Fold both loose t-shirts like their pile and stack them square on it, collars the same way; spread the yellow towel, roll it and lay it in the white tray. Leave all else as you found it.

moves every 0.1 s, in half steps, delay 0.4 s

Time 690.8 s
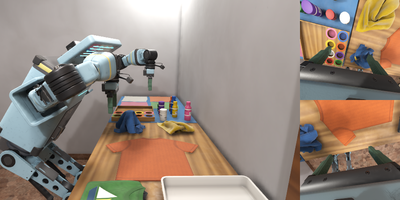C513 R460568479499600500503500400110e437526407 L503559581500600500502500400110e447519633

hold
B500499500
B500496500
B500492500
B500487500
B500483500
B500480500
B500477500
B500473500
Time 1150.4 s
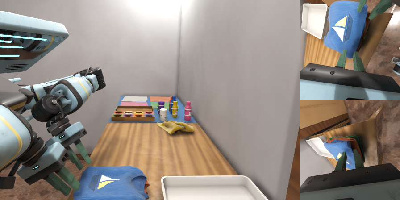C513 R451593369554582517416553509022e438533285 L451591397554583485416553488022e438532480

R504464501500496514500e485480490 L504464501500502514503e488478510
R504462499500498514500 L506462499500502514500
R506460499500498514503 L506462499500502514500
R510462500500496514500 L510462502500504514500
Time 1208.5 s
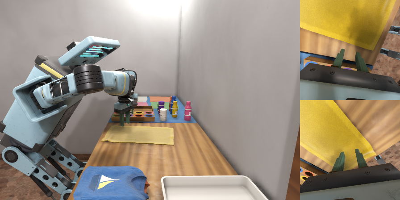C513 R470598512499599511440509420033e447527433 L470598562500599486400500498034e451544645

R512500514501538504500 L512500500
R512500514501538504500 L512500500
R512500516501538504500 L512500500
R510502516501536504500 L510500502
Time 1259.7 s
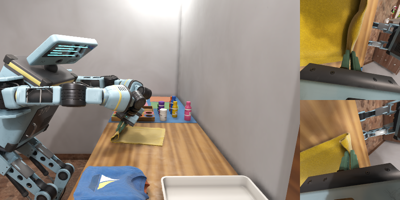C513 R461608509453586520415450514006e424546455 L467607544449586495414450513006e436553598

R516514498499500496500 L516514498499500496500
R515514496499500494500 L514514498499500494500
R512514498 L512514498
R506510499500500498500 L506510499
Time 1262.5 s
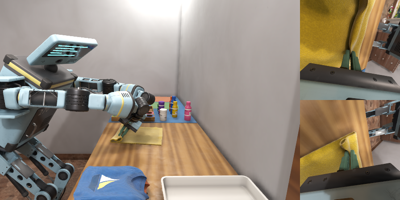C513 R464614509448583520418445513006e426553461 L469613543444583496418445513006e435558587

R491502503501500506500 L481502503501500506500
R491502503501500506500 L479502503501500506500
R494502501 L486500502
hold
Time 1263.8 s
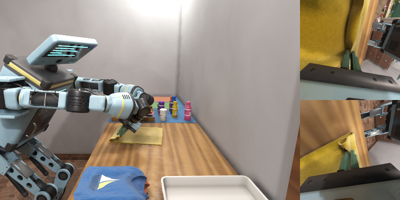C513 R462613509442579521421439512006e426554463 L464612544439579496421439511006e436558591

R514506498500500490500 L514506498500500490500
R512506498499500492503 L512506498499500492503
R508504499499500496500 L508504499499500494500
R502502500500500498505 L502502498500500498505
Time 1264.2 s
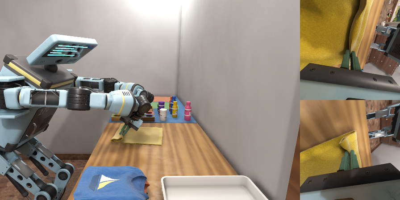C513 R465613510448584518416446509006e426553465 L468612545446584493416446509006e436557594

R498500500 L498498500
R496498499500500500505 L496498499500500500506
R494496501 L496498501
R494496501500500500506 L494498501500500500505
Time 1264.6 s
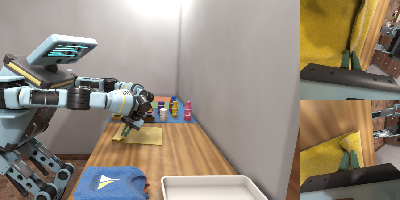C513 R468614510453587517413451509008e426552464 L470613544451587493413451509008e436556594

R494496501 L494496501
R496496499500500500503 L496496501500500500503
R504492501499500496500 L504492501499500496500
R510486500500500490503 L510486498499500492503
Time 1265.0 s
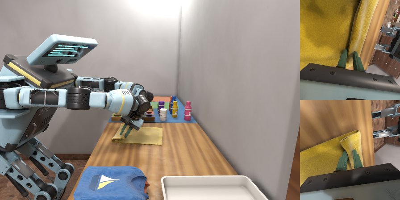C513 R467614510453587517413451509018e426552463 L470613544451587493413452509019e436556595

R514484498498500488500e497474493 L514484498500500488500
R513484496498500488504 L512484498498500486504e502476514
R504484501499500482500 L504482501497500481500e500470536
R494482501498500475504 L493482503498500475504e497466556
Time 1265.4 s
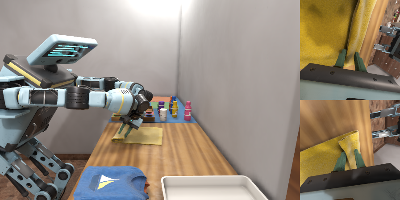C513 R466613510454587517412452509027e426550462 L469612544452587493412453509027e436555597

R486480502496500473500 L488480502498500473500
R484482502496500473500 L484482502498500473500
R482492501498500473500 L482492501496500475500
R478502501498500475504 L478500501497500477504
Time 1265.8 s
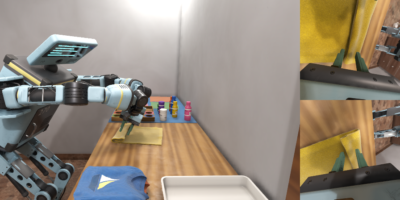C513 R469609509464592516408462509034e425545458 L472608544462592492408463509034e436550602

R473506502497500477500 L475504502497500477500
R473504502497502477500 L473504502497500477500
R475504502497502477500 L473504502497500477500e491482533
R477504503497500479500 L476504500497500479500e490482527
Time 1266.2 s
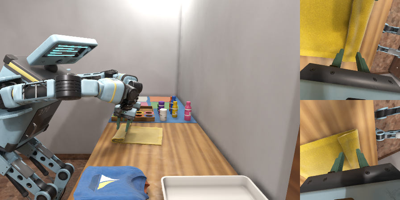C513 R465606510484598514402482510038e421537448 L468605545481598490402482510038e435544614

R486504502 L484504502498500488500e494488515
R494502501501500496503 L496500501499500496503
hold
hold
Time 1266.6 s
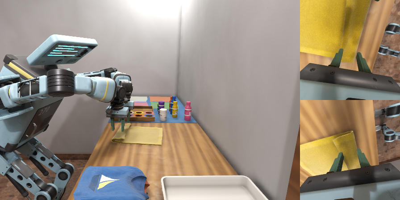C513 R460607510501599512401500511042e417531442 L463606545498599488400499510042e432541622

hold
hold
L498502500
R496500499 L496500501 B502500500
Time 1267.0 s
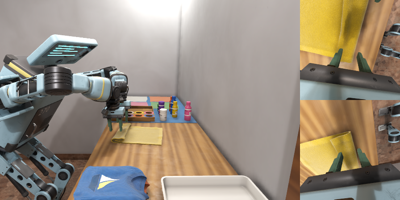C513 R458607511507599512401506510045e416530440 L461606545504599487401506510045e431539624

R492500501 L492500501 B504500500
R490502500 L490500502 B506500500
R488502502 L486502502 B507500499
R483500504e498490502 L483500504 B509500499
R479500503 L479500503 B510500499
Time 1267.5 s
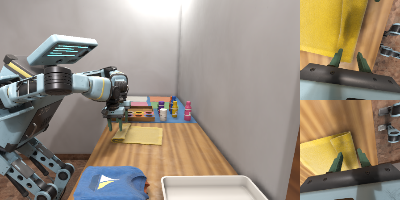C513 R457607511507599512401506510045e416530440 L460606545504599487401505510045e432539624

R477500505 L477500503 B511500499
R475502504 L475500504 B513500499
R473500506500498500500 L473498504 B514499499
R471500504 L471500506 B515499499
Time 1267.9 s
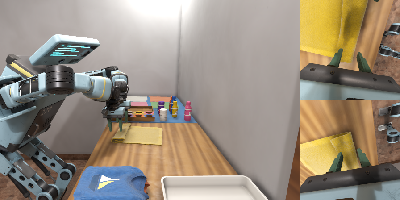C513 R458607511507599512401506511045e418529439 L460606545504599487401505510045e434539625

R471500504 L469500503 B516500499
R469500505 L467500505 B516500499
R469500507 L469502507500498500500 B516500499
R469500505 L467500505e495490507 B516500498
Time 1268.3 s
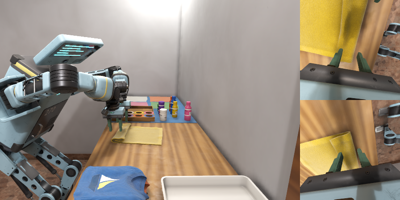C513 R457607511507599512401506510045e423527438 L460606545504599487401505510045e439538627

R469500505e495486503 L467500503 B516500498
R469500505e495486503 L469500503 B516499499
R469500505 L469498505 B515499499
R471502504 L471500504 B514500499
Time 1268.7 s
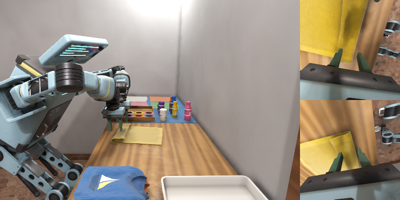C513 R457607511507599512401506510045e428526436 L460606545504599487401506509045e445538628

R475500504500498500500 L473500504 B513500499
R477500505 L475500504 B512500499
R477500503 L477500503 B511500499
R482500501 L481500503 B510500499
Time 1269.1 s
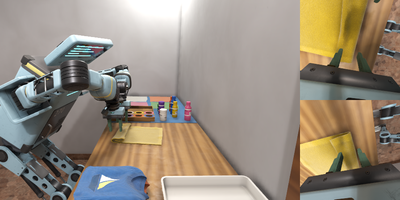C513 R457607510507599512401505511045e434524435 L460606545504599487401505510045e452536628

R485500504 L485500504 B508500499
R488500502 L488500502 B506500500
R490500502 L490500500 B504500500
B503500500
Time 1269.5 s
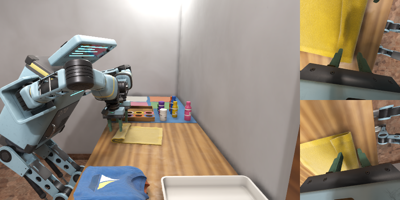C513 R457607511507599512401505510045e438523434 L460606545504599487401505510045e457536628

R498500500 L498500500
hold
hold
R500508500501500496500 L498508500501500496500
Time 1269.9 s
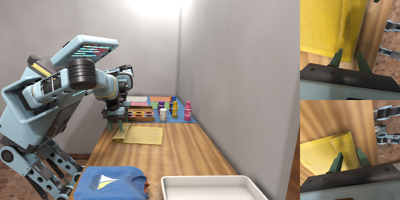C513 R457607511506599512401505510045e441523434 L460606545504599487401505510045e459536628

R502516500499500494500 L500516500499500494500
R500520500499500494500 L500520498499500492500
R500520500499500492500 L500520500499500492500
R500520498499500492500 L500520500499500492500
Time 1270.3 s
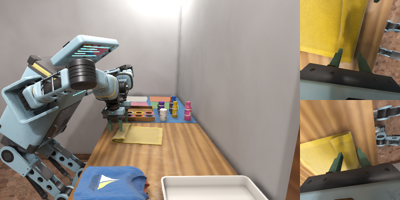C513 R458607511507599512401506510045e441523434 L461606545504599487401506510045e460536628

R502520500497500491500 L500520500499500492500
R502520500497500491500 L500518498499500492500
R500518500499500492494 L498518498499500494494
L498512500
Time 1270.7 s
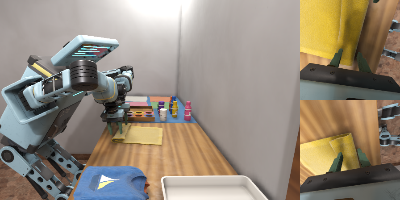C513 R458612511512599512401511510045e442524435 L460611545510599487401512510045e461537628

R498504500500500498488 L498504502500500498493
L498500502
R496500499500500500492 L496500499500500500492
hold
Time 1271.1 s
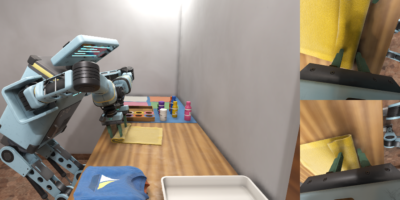C513 R458616511518598511402517510039e444525436 L460615545515598486402517510039e461539627

R498500500500500500494 L496500499500500500494
R498500500
R496502499500500500493 L498500502500500500493
R496500501 L496500501
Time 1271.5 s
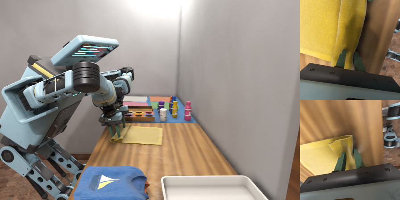C513 R457616511518598511402517510024e444525436 L460615545516598486402517510024e461540627

R496500501500500500496 L496500501500500500496
hold
R498502500 L498502500500500500495
R496502499 L496502499
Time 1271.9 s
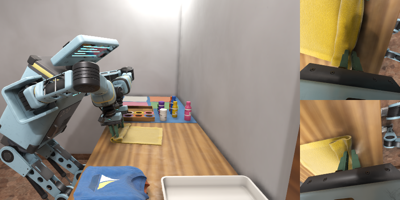C513 R456616510519598511402518510011e444525436 L459615545516598486402517510011e461540626

hold
hold
hold
hold
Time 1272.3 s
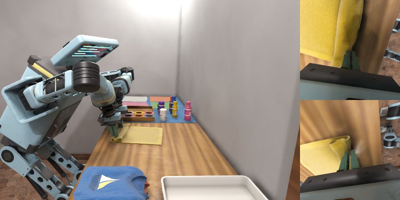C513 R456616511519598511402518510007e444525436 L458615545516598486402517510004e461540627

hold
hold
L498500500
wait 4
R498494500499500506500e497490504 L502492500501500506500
R500486500500500512500 L504484501500500512500
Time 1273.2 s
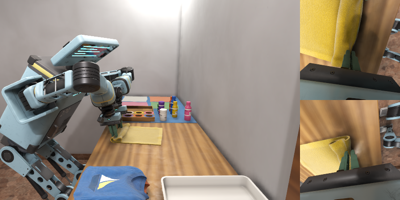C513 R456616511519598511402518510007e444525436 L458615545516598486402517510004e462540626

R502480500502500514500 L506482501502500514500e496488501
R502480500502500516500 L508482499502500514500e496486499
R506480499501500518500e496500489 L510480498501500518500
R512478500503500521500 L512478498503500521500
R518478499503500523500 L516478498503500523500
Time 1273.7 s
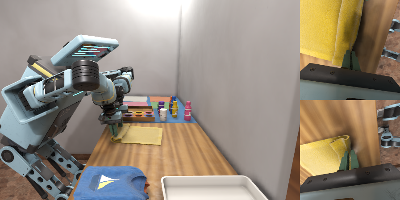C513 R456614511513599511401512510006e443524436 L458613545510599486401512510004e461539627

R521482497502500525500 L520484499502500525500
R525482498502500525500 L527484498502500527500
R529486498504500527500 L529486498504500527500
R533490497504500529500 L531490497502500527500
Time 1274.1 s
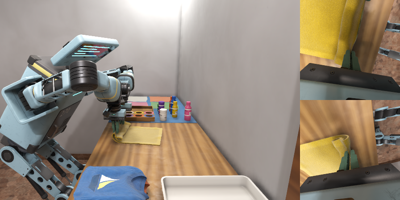C513 R458609511499599512401498510006e442524434 L461608545497599488401498510004e461536627

R535492495504500529500 L535494495502500527500
R535498495504498527500 L537502498504500529500
R537506498502498527500 L537506498504500529500
R535512497502500527500 L535512497504500527500
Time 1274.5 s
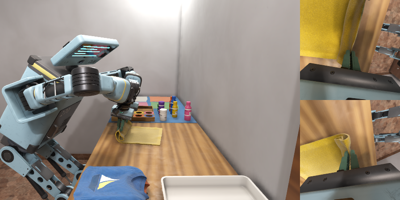C513 R464606510480597515403478510006e444529434 L467605544478597490403479510004e462539625

R533516497502500527500 L533518497502500527500
R527518496503500521500 L527520498503500521500
R520520499502500516500 L520520499502500516500
R516522498502500514500 L514520498502500514500
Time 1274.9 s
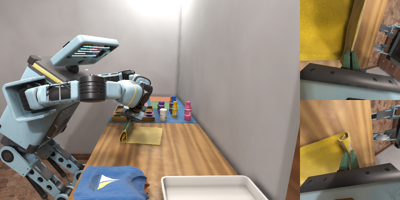C513 R472606509460590516409458509006e448536438 L475605543458590492410458509004e465544619

R512522500500500512500 L510522500502500512500
R506514499 L506514499
R500506500500500502500 L502506500
R500500500
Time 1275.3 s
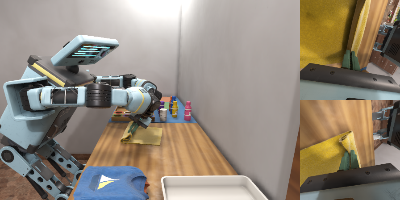C513 R477610509447583518417445508006e452545445 L480609543444583493417445509004e467551611

L498500500500500502500
L500500500
hold
hold
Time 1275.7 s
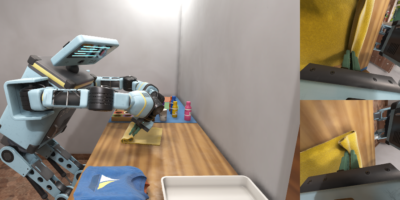C513 R478613508443580518420441508006e454548448 L481612543441581494419442508004e468554607

R508504499 L506504499
R514506498e504502513 L514506500500500500510
R510506498e503498509 L512506500500500500505e499496492
R502502498500500500506
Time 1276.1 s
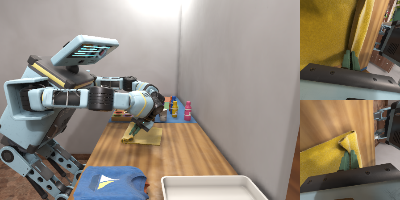C513 R478612508443580518419441508006e454548449 L481612543441580494420441509004e468555607

R498498500 L498498500500500500505
R496498501500500500511 L494496499502500500511
R496496501 L494496501
R494496501500500500506 L496496501500500500505
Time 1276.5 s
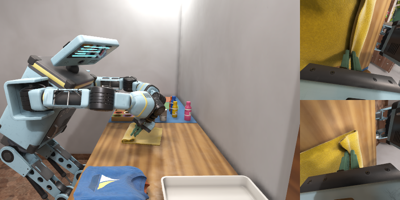C513 R480613508443580518420441508006e454549450 L483613543441580494420441509008e468555606

R494496501 L496496501
R496494501 L496494499498500498503
R504490499499500492500 L504490499499500492500
R512484498498500486506 L512484500498500486503
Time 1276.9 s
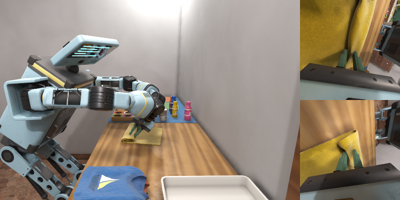C513 R479613508443580518419441508024e454548450 L482612543441580494420441508024e468554606

R514482498499500482500 L514480498499500482500
R514482500499500480504 L514480498499500480504
R504482499496500473500 L504482499498500475500
R494480499495500467503 L496480501497500467504
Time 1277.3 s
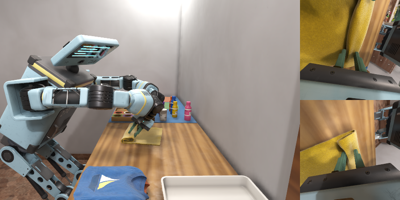C513 R479611508446583517417444508030e453547449 L482610543444583494417444509030e468553607

R488478500496500463500 L490478502496500463500
R486480500496500463503e476448472 L488480500496500463503e486454540
R484490502497500465500e476454474 L482490501495500465500
R479500503497500467503e477460478 L478498501497500467503
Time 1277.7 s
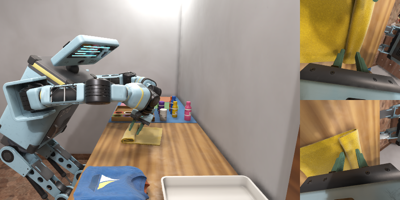C513 R481607508462591516409460509037e452540445 L484606542459591492409460509038e467547611

R475504502497502467500 L475502502497500467500
R475502502497502467500 L477502503497500467500
R478504501495500467500 L475502502495500467500
R480504501495500469500e488478496 L478502501497500469500
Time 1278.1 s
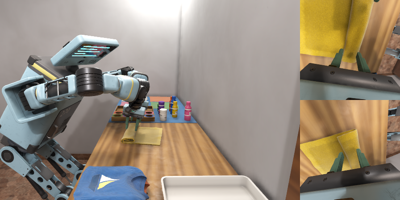C513 R478604508488598513401487510043e446530438 L481603543486598489401487510044e463539620

R486502502499500480500 L486502500497500481500
R496500501501500492503 L496502499499500494503
hold
hold
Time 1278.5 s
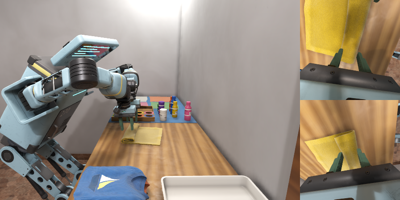C513 R473605509513599510401512510043e442522435 L475604543510599487401512510044e461534626

hold
hold
R500510500 L498510500
R500520500 L498520502500500498500
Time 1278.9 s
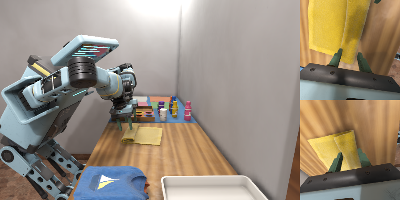C513 R471605509519598511402518510046e441521435 L475604543516598486402517510047e460533627

R498526500498500498500 L498526502
R498526500 L498524500500500498500
R500524500500500498500 L498524500500500498500e503504494
R500524500500500498500 L498526500
R500524500501500496500 L498524500498500498500
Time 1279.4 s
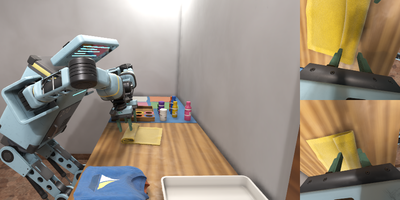C513 R471607509519598511402518510046e442522435 L474606543516598486402518510047e460534627

R500522500501500496493 L498522502499500496493
R498514500 L498514502
R498506500500500500487 L498506500500500500489
R496500501 L496500499
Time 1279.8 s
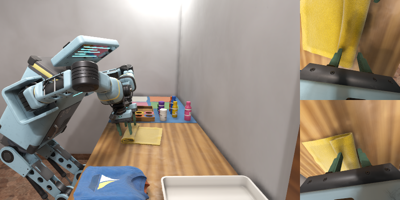C513 R471612509520597510402519510046e443525436 L474611543518597486402519510047e461536626

R496500501500500500492 L496500499500500500490
L496500501500500500490
R498500500500500500494 L498500502500500500495
R498500500 L498500500
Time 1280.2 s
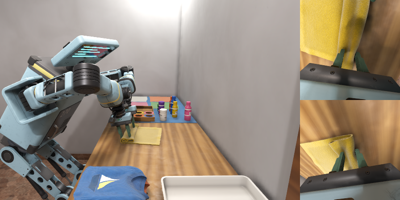C513 R471615509522597510403521510032e444527436 L473615544519597486403521510033e461538626

R496500499500500500492 L498502500500500500492
L496502501
R498502500500500500495e500492502 L496502501500500500493
R496502501 L498502502500500500493
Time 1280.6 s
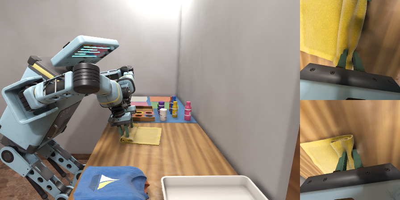C513 R470615509522597510403521510019e444526436 L473614544519597486403521510019e461538626

R496502501500500500495 L496504501502500502495
R496504499500500502495 L496504501502500502495
R496502499500500502495 L496504499500500500495
R498502500500500500495
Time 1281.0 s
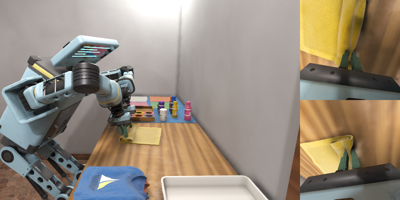C513 R469615509522597510403521510010e444526436 L472614544520597485403521510010e461537626

R498502500498500500495 L498504502
hold
hold
R500496498501500508500 L500498500503500509500
